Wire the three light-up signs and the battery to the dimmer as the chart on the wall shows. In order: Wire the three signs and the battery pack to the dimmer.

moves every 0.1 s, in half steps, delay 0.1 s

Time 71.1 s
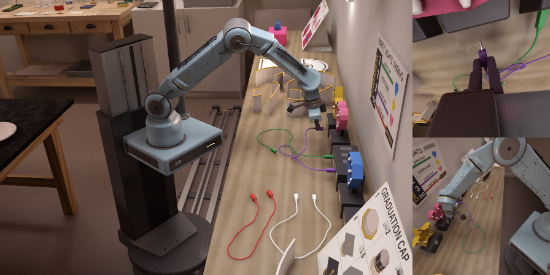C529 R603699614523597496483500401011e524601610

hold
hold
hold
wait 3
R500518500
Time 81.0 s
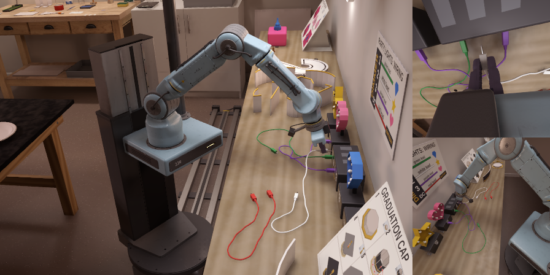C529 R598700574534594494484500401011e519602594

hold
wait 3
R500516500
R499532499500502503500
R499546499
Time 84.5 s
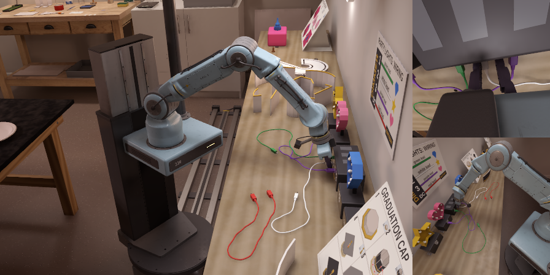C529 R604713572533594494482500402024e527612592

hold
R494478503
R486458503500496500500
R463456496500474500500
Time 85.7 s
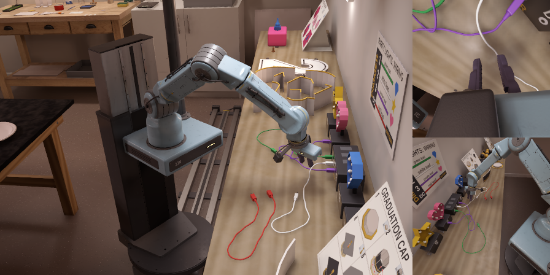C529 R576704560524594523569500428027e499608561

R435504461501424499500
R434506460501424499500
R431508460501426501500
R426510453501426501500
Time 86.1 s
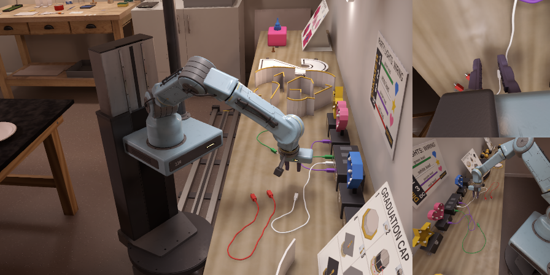C529 R561705552508594533597500476027e490614550

R423514450501428499500
R432516456501446499500
R442518462500466500500
R462518476500484500500
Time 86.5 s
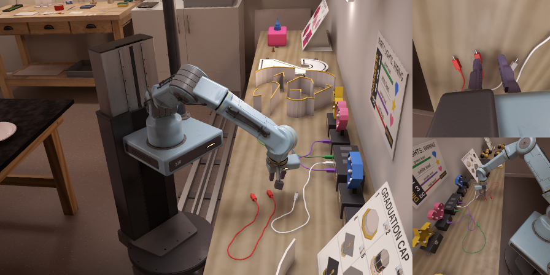C529 R546708542493594534598500521027e483618545

R481514488
R496508496
hold
hold
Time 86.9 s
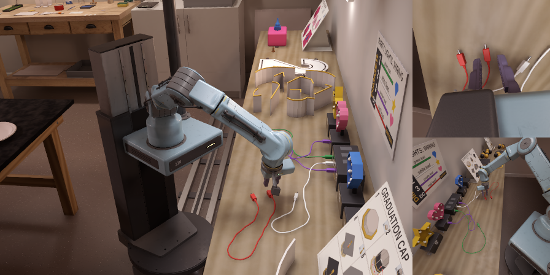C529 R542711539492594533597500525027e480619543

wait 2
R499516499
R500534497
R501542496
R501538499
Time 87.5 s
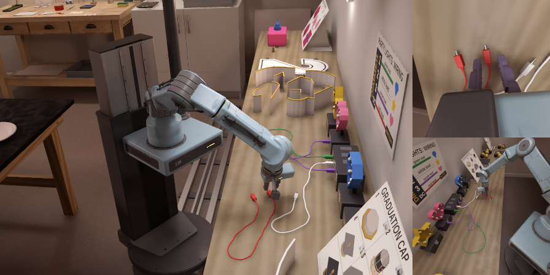C529 R542716539492594533597500525027e481622542

R500530500
R500520500
hold
R500504500
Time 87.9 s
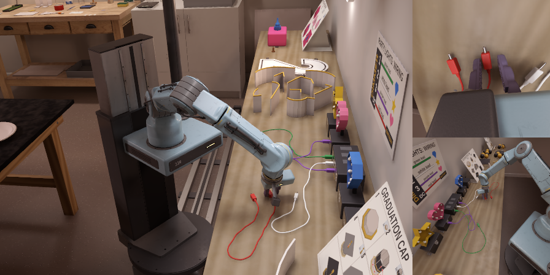C529 R542721539492594533597500525027e483626541

R500500500500500500473
hold
hold
hold
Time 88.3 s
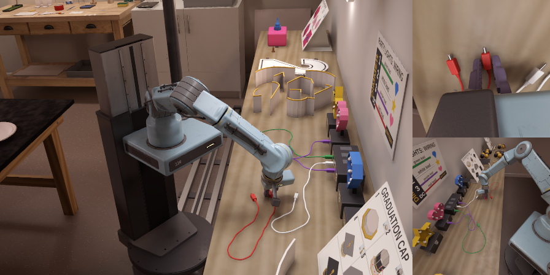C529 R542721539491594533597500525014e483626540

hold
hold
hold
hold
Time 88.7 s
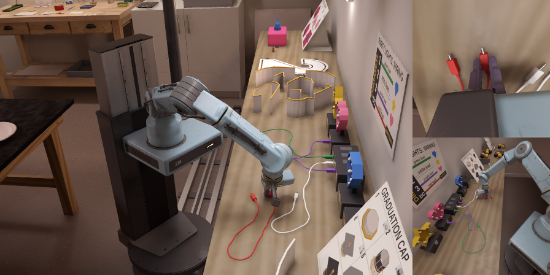C529 R542721539492594533597500525013e483626540

R500484497
R500464497
R500438497
R504424493500504500500
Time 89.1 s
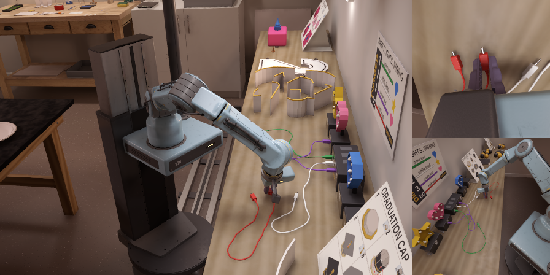C529 R542716538492594533597500525013e482624541

R519432480501524496500
R534456466501548490500
R542474452500564486500
R548484446498570484500
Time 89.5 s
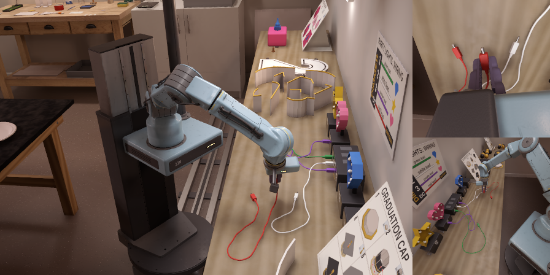C529 R547704533505594534600495501013e479617544

R549492445497572486500
R549496445494574486500
R549496445491574486500
R548498446490574488500
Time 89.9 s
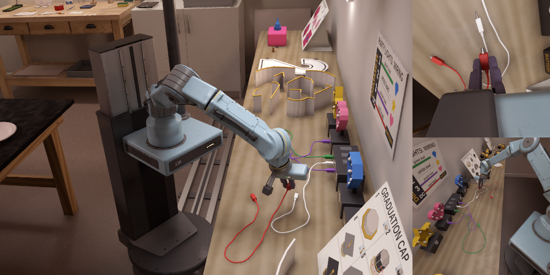C529 R558701521530593521585484450013e477617543

R545500446488574489500
R542500443486574492500
R543502442484574493500
R545504441483576495500
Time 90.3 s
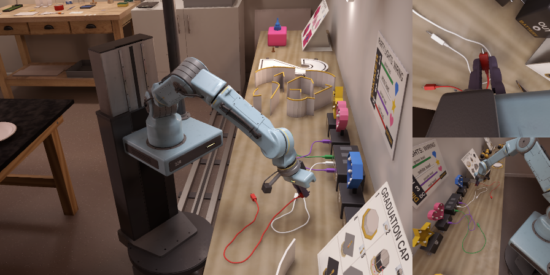C529 R567701509541591493545473415013e484614548

R546504439483574498500
R549504439483572501500
R548506446486556500500
R545504455489538500500
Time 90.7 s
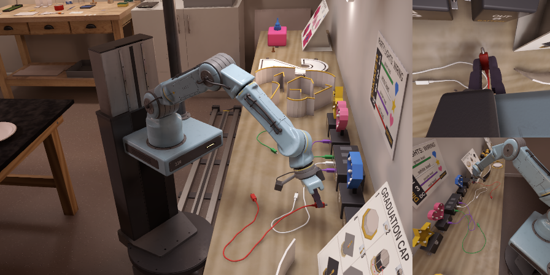C529 R577702496532588464496463407013e505615560

R534506469493520502500
R524506486
R510502495
hold
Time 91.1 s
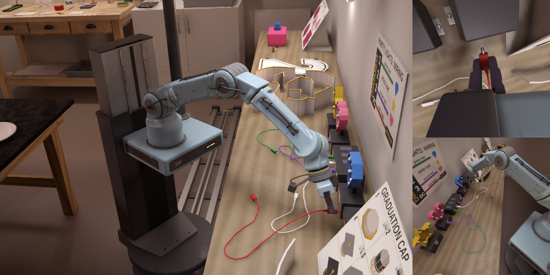C529 R584702491527586457485459410013e516625564

R501502501
hold
hold
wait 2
R498514493
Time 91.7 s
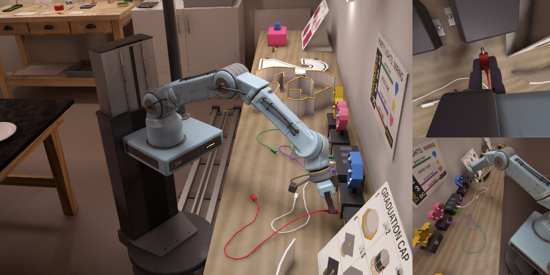C529 R584703491527586457485459410013e517625564

R498528484500502500500
R497540480
R497542480
R499536483
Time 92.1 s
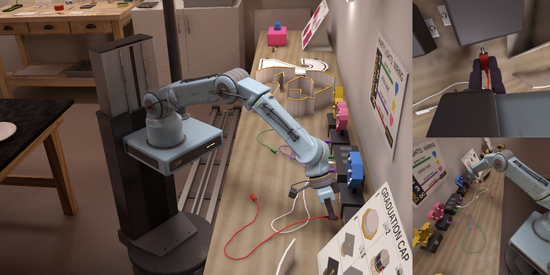C529 R584708488526586457484459410013e517630562

R504528487
R508514491
R510506495
R514502497
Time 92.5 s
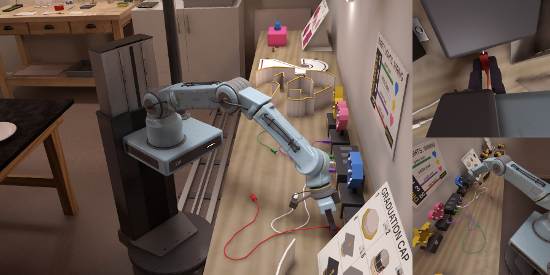C529 R584714485526586457484459410013e518636560

R516500498
R514500497
R514502497
R518502495
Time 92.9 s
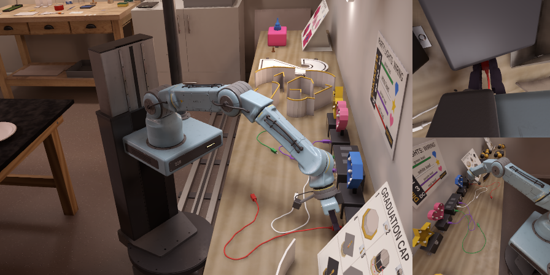C529 R587714485526586457484459410013e519639559

R525502494
hold
hold
R508500497
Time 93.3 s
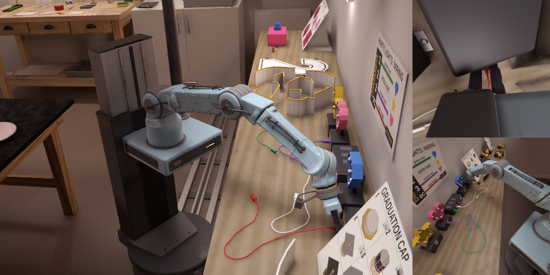C529 R588714485525587457484460410013e520642559

R501500499
R500500497
hold
R500500500
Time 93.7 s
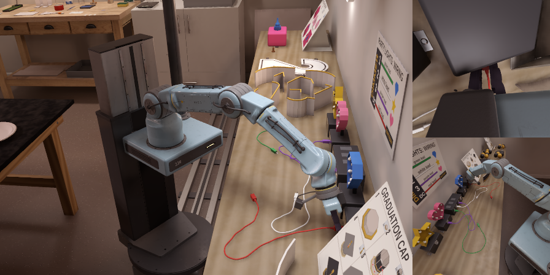C529 R588714485526586457484459410013e520641559

hold
hold
R500500500500500500513
hold
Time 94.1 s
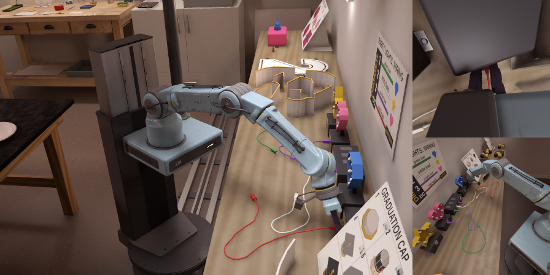C529 R588714485526586456484459410013e520640559

hold
hold
hold
hold
R496482510
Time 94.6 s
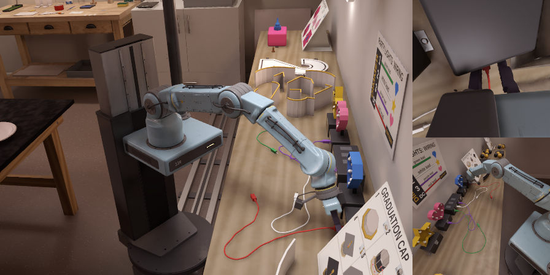C529 R588714485526586457484459410026e520640560

R491464524501496499500
R480460542507478498500
R468472555514454500497
R464482568518438501500
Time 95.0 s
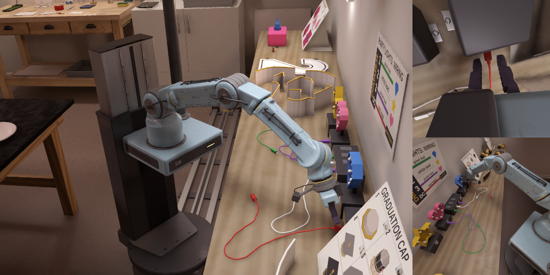C529 R586708490529587460490461408026e516630560

R467488576523432502500
R469492580523428505500
R467494576521428506500
R469500577520428508500
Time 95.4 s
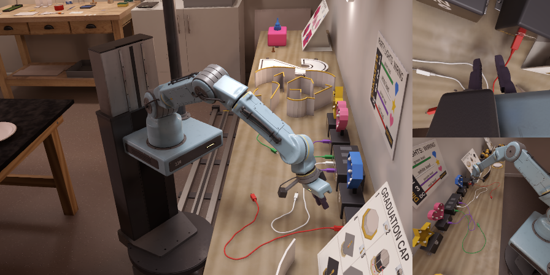C529 R578706505539591490536475410023e498621551

R467504576519428512500
R464506579518426516500
R462510579515430516500
R463516572512444514500
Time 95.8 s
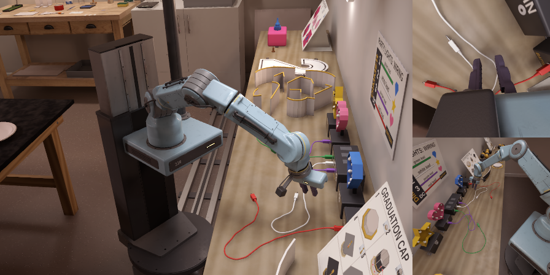C529 R571706521527594520579490439023e492623546

R471518560507462510500
R482520540504478507500
R492516520
R496510507
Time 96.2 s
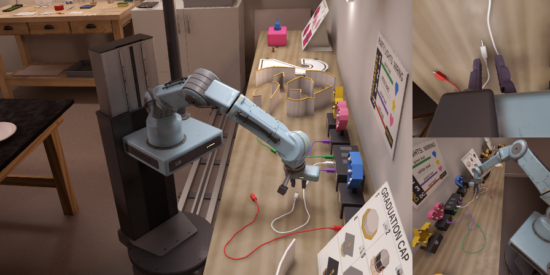C529 R565710534512594532594500465023e493623547

hold
hold
hold
hold
R500516497500500500496
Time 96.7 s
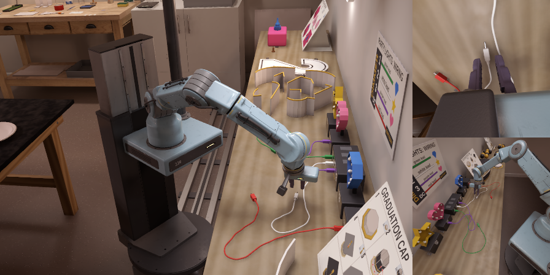C529 R564711535511594532594500466023e493623546

R500534497
R499542499
R499538499
R499530499
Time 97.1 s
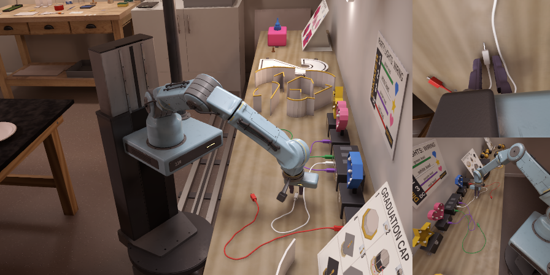C529 R564717534511594532594500466019e493627545

R500520500
R499510501
R500504500
hold
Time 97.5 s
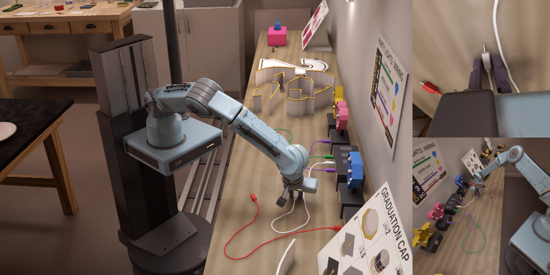C529 R564721534511594532594500466019e494630544

R500500500500502500481
hold
R500500500
hold
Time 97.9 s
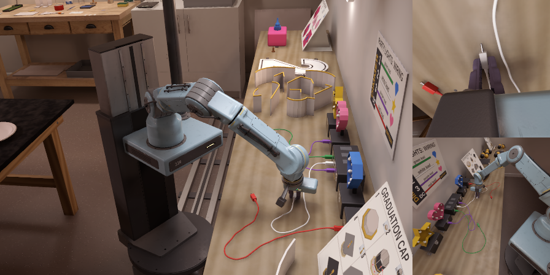C529 R564721534512594532594500465012e494630544

hold
hold
hold
hold
R500482500
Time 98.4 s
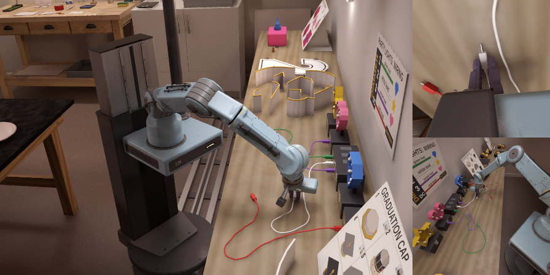C529 R564721534512594532594500465011e494630544

R500462497
R498438496
R498420496
R499408501
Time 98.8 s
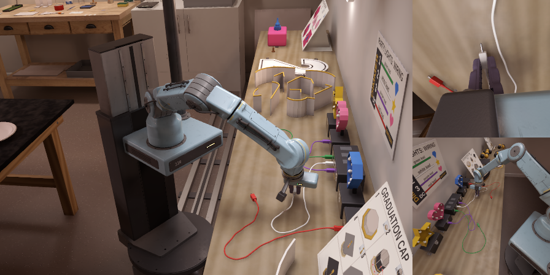C529 R564714534512594532594500465011e493625546

R503398508
R508390521
R512384534
R517384549
